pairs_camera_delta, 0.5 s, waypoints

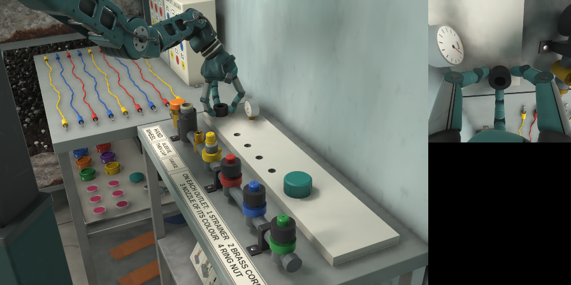R 18 -97 1344, 5 87 49, -97 -8 24, 46, tips 0 -31 152, 28 16 152, -28 16 152. Base. Camera 1468, -5 -87 -48

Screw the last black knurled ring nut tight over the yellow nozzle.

position x=+0 y=+0 z=+0 grip=-26 thumb thumb_x=+0 thumb_y=+13 thumb_z=-4 index index_x=-15 index_y=-9 index_z=-5 middle middle_x=+15 middle_y=-9 middle_z=-5 | base forward=+0 left=+0 turn_left=+0.0
